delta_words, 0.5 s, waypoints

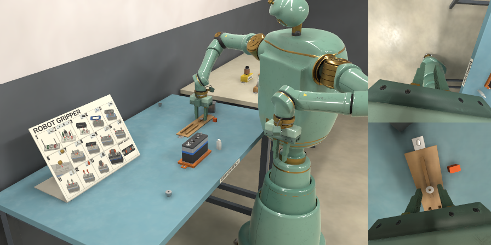R 75 818 1883, 0 100 1, 86 0 -51, 39. L 318 659 1166, -1 100 0, -76 0 65, 23. Base. Camera 845, -1 41 91, 100 2 0

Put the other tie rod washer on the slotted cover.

R right 0 tipaway 0 close 30 L right 0 B500500500
